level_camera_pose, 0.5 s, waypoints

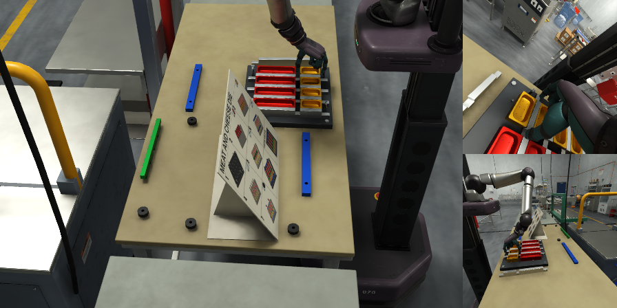R 244 1133 1579, -2 100 -1, 99 2 -10, 52, tips 15 -1 125, 15 87 125, 7 45 63, -10 43 56, -22 42 50. Base. Camera 2058, -2 70 72, 100 3 0
R561783645498600499599502490052t500500500i500500500m500500500r500500500l500500500 B500500500

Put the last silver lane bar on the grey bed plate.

R564778671499600500600501493051t500503500i500505500m500499510r500496508l501497508
